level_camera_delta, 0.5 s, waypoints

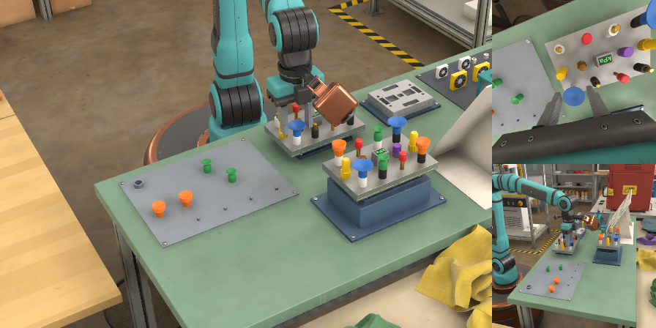R 50 983 1442, 0 100 0, 92 0 40, 47. Camera 1068, -4 60 80, 100 6 0

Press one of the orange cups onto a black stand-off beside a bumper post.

R496485497501499500498
